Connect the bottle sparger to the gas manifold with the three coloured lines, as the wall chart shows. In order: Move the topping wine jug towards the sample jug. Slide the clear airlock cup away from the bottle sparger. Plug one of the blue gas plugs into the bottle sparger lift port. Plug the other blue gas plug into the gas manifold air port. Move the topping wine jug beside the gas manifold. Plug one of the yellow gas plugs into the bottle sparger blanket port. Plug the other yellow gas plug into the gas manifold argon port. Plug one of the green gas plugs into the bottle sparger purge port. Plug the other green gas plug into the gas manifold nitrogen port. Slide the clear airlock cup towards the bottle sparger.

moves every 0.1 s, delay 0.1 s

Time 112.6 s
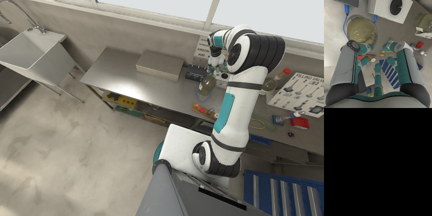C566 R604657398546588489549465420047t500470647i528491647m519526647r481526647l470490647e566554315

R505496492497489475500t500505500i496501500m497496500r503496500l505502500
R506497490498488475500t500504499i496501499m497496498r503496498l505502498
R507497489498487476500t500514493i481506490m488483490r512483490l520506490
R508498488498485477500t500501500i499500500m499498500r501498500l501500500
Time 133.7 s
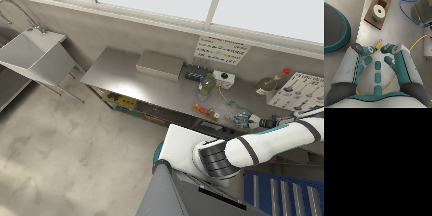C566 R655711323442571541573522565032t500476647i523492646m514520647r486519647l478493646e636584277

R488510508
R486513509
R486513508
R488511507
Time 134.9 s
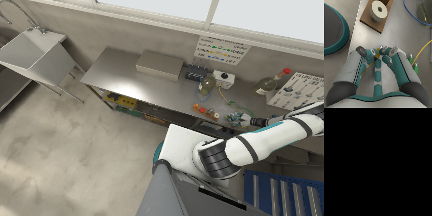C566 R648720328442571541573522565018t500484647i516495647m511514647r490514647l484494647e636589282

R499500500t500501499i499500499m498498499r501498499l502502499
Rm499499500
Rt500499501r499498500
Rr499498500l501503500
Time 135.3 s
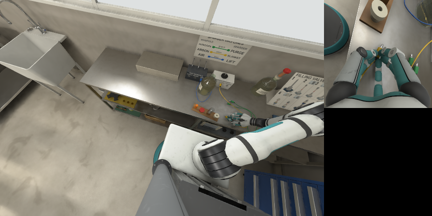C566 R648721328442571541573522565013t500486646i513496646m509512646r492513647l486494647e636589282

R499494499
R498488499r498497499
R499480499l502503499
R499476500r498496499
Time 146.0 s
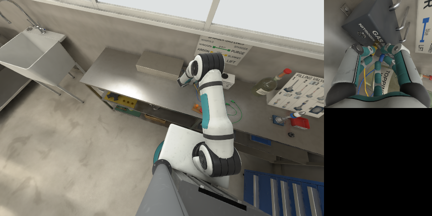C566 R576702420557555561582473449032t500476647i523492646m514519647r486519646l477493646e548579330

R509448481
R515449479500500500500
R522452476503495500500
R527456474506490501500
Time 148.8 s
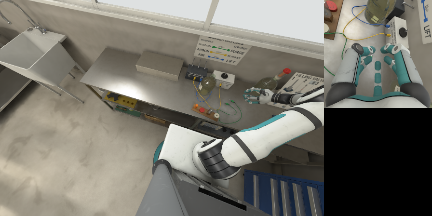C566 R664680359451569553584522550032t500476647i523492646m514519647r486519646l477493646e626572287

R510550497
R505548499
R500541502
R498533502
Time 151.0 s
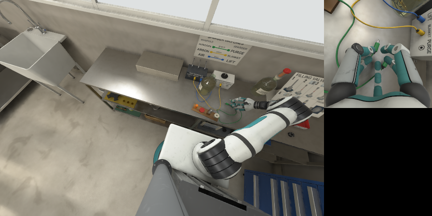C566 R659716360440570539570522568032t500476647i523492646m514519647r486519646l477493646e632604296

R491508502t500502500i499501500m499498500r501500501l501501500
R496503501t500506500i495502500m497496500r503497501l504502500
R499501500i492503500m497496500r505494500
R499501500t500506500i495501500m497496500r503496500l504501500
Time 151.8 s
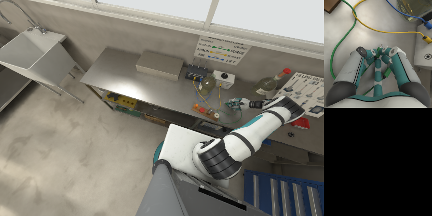C566 R655720361438570535566522572016t500485647i516495647m510513647r490514647l483494647e631607298

R499500499i499500500m499499500r501498500l503502500
Rr501498500l504502500
R498499500r500497499l503502500
R498494500l503502499
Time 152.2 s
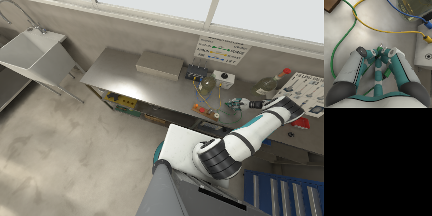C566 R655721361438570535566522572014t500486646i514495647m509512647r492513647l485494647e631607298

R499488499l503503499
R500480499
R499475499r498497499
R499477500l502503498
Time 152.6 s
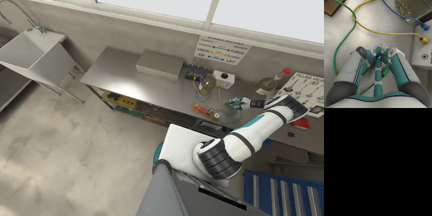C566 R655716361438570535566522572013t500486646i514495647m508512647r493513647l486495648e631603297

R499484500
R499492499r498497499
Rl502503498
hold
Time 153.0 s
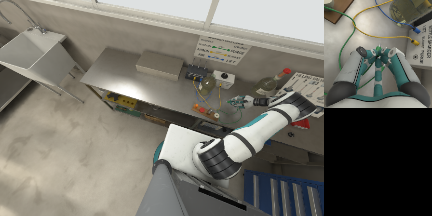C566 R655710361438570535566522572013t500486646i514495647m508512647r492512647l486495647e630597297

Rr498497499l503504498
hold
R499497500l503504498
R499490500500505500500r498496500
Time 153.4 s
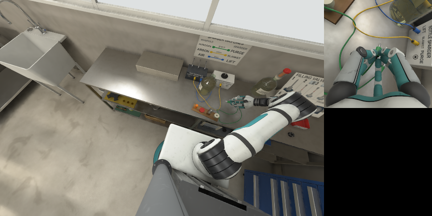C566 R655710361438570535566522572013t500486646i514495647m508511647r492512646l486495647e630597297

R498483500501511501500
R497481500501516502500
R496484502501518502500r498496499l503504497
R495487504502519502500
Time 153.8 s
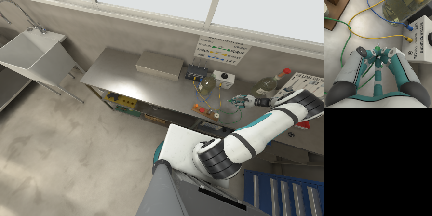C566 R654704362443569544575523562013t500486646i514495647m508511647r492512647l486495647e629589295

R495490506502519502500
R495492507502518501500
R494494508502518501500l504504498
R493496509503519501500
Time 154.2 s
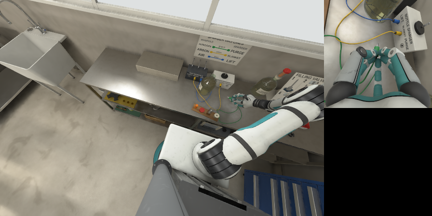C566 R653700365456566560589523540013t500486646i514495647m508511647r492512647l486495646e626579293

R493498510503519501500l504505498
R494500512503519501500
R495501513503519501500
R495503514503518501500
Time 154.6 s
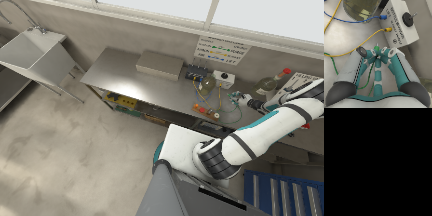C566 R651699370473563573596524514013t500486646i514495647m508511647r492512647l486495647e623574294

R495505514502518500500r498495499
R495507515502519500500r498495498
R497507516503519500500
R498508517503519500500
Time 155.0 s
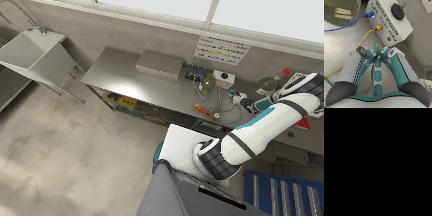C566 R650702376494561579596525489013t500486646i514495647m508511647r491512647l486495647e619572298

R499509518503519500500l505504497
R499510519503519499500
R501511519503519499500
R502512519502517499500
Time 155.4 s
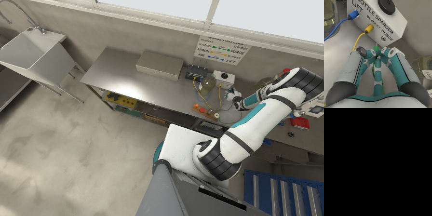C566 R650706384516557580590526464013t500486646i514495647m508511647r492512646l486495647e614576307

R503511517502513499500
R502506511501507499500r497495499
hold
R501498499
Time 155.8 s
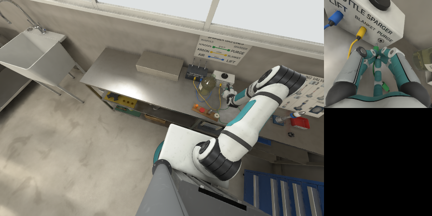C566 R652711391531555577582526449013t500486646i514495647m508511647r492512646l486495646e609581313

hold
Rl504505498
hold
hold
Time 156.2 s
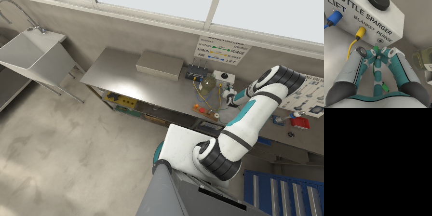C566 R652711391531555577582526449013t500486646i514495647m508511647r491512647l486495647e609581314

R501499499
hold
hold
hold
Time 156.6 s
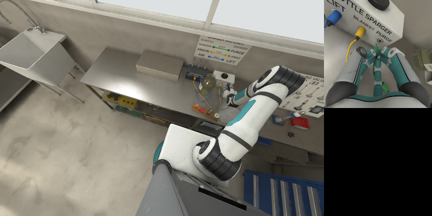C566 R652711391531555577582526449013t500486646i514495647m508511647r491512647l486496647e609581314

R498498501503506499500l504504497
R497497502505512498500r498494499
R496498503506515497500
R497497503505514496500r498494498
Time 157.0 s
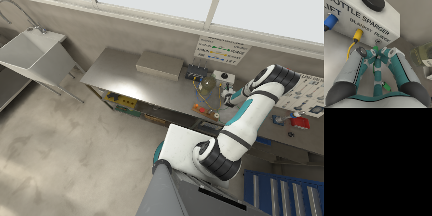C566 R652710392541551576576527441013t500486646i514495647m508511647r491512647l486495647e607582316

R498498502503509497500
R500499502r498495498
R501499502
R501499502
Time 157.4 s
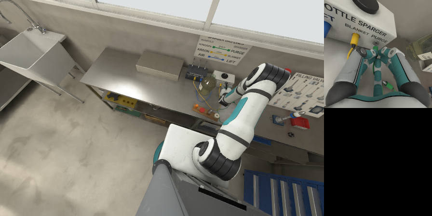C566 R652710393550547573570527434013t500486646i514495647m508511647r491511647l486495647e603584320

R501499503
R501499502l504505497
R501498501
Rr498495498
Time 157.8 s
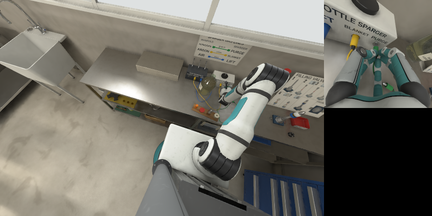C566 R652710394550547573570527434013t500486646i514495647m508511647r491511647l486495646e603584320

hold
hold
R502499503
R503500505
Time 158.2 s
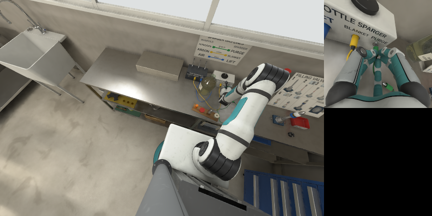C566 R652710394550547573570527434013t500486646i514495647m508511647r491512646l486496646e603584320

R503499507r498495499l504504498
R504497509
R504497509
R505495510r499493498l505503498
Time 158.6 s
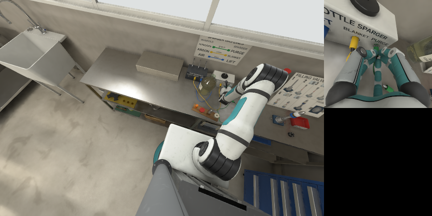C566 R653710396550548572570527434014t500486646i514495647m508511647r491513647l486497646e603585321

R506495512l505502498
R507494513l506501498
R507494513r500490497l507500498
R505495510l510500497
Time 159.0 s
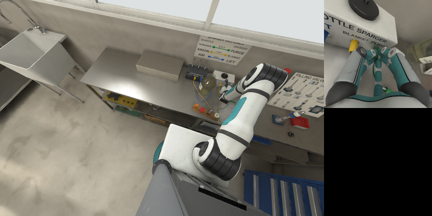C566 R653709399550548572570527434014t500486646i514495647m508511647r492514647l482498648e602585321

R504495508r499490497l511500496
R504496508l512500496
Rr499489496l513499495
R505497508r499488496l514499495
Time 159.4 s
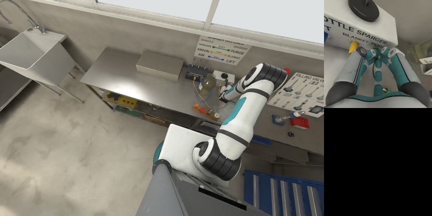C566 R653709399550549572570527434014t500486646i514495647m508511647r492515648l482498648e602585321

R506497507l514498495
R506496507r499487496l515498495
Rl515498494
Rr498487496l516498494
Rr497487495l516498493
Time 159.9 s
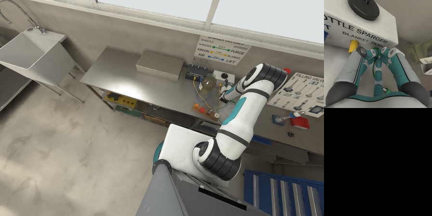C566 R653710399549549572570527434013t500486646i514495647m508511647r493513647l483496648e602585321

Rl517498493
R505495508
R503497504
R501500500r496487495l518498492
R500500498r495488495
R500499498t500498501i502500500m501502500r493490496l515500492
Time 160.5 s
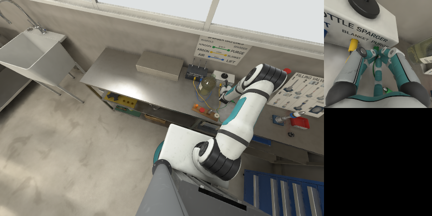C566 R653711398550548572570527434011t500486646i514495647m509511647r494511646l486493647e602586321

R500497499t500494501i505498500m503505500r489495497l510500493
R500496501t500491501i508497500m505507500r486500498l505500493
R500495502t500493500i508498500m505507500r485502499l503500493
R500494502r488504500l502500494
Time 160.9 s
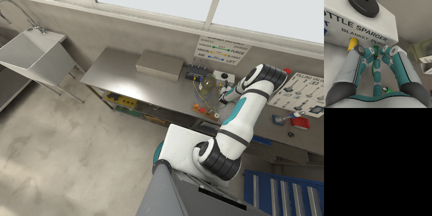C566 R653711397550547573570527434022t500479647i519494646m512516647r488511643l485491646e602586321

R500495500i503499500r489503501l502501496
R500496499r491502501l499500499
R499496496r497503502l493501504
R498494495r500504502l491501505
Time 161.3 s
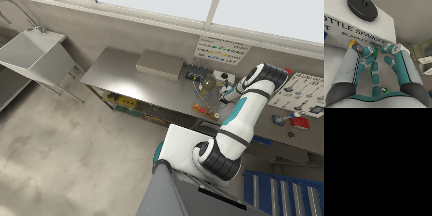C566 R653709398550547573570527434034t500477647i523493646m514520647r477515644l486492641e602585320

Rr503503502
Rr507502501l496500502
Rr507501501l498500501
Rr506500500
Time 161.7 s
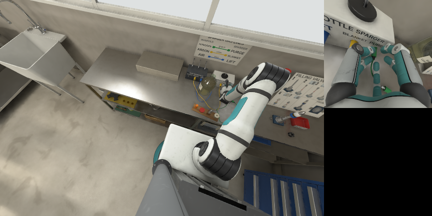C566 R653708397550547573570527434034t500476647i523492646m514520647r482519647l478493646e602583320

R500497498500499500500r503500500
R501488493499493501500
R502479487498487502500
R505477482497482502500
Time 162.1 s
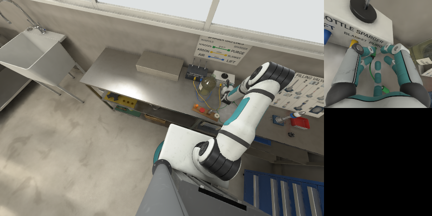C566 R653705395545548575574527439032t500476647i523492646m514520647r486520647l477493646e603581318

R508481479496480502500
R512485476496479502500
R515489474496479502500
R517492473496480501500
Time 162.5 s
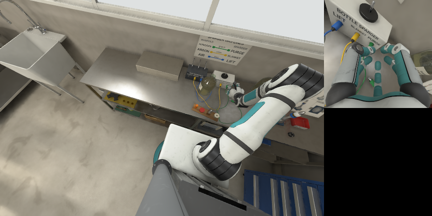C566 R656698387521553582588526461032t500476647i523492646m514520647r486520647l477493646e611572306

R518495473495480500500
R519497473495480500500
R520501472495479500500
R521504471495477500500
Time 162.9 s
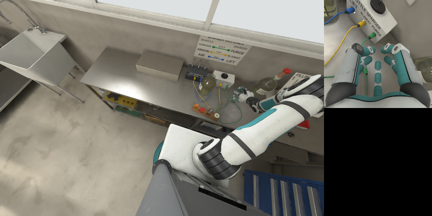C566 R664696376497559581596525486032t500476647i523492646m515520647r486520647l477493646e621572296

R521508471495476500500
R520512473494475499500
R516516477494475498500
R513518483495475497500
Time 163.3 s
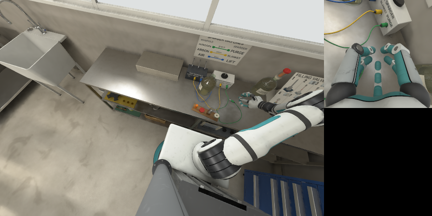C566 R672701365471565570595524518032t500476647i523492646m515520647r486520647l477493646e630582289

R508520489496477497500
R502522496496481497500
R499517500497487498500
R498507501
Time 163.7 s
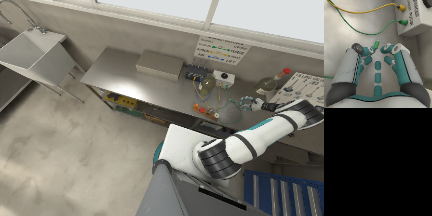C566 R674710361453570554586522545032t500476647i523492646m515520647r486520647l477493646e634599290

hold
hold
R499499499
hold
hold
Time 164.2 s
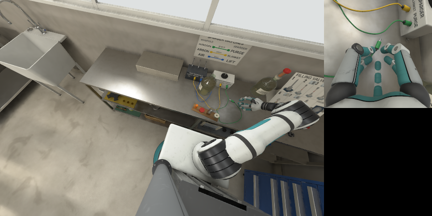C566 R675711361452570553585522547032t500476647i523492646m515520647r486520647l477493646e635602291

R498499499
hold
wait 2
R496501503500499500500
R493505506
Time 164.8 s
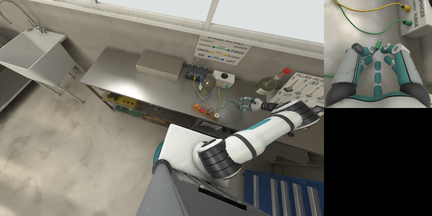C566 R674711360452570553585522547032t500476647i523492646m515520647r486520647l477493646e635602290

R490510510500498500500
R489512513500497499500
R489513513
R490511510500499500500
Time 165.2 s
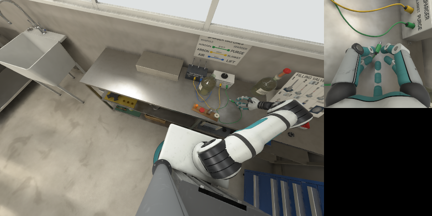C566 R671715365451571551584522550032t500476647i523492646m515520647r486520647l477493646e634606293

R493508506
R496505503t500502500i499501500m499498500r501499500l501500500
R498502501t500505500i496502500m497496500r503496500l504501500
R498501500t500505500m497496500l507502500
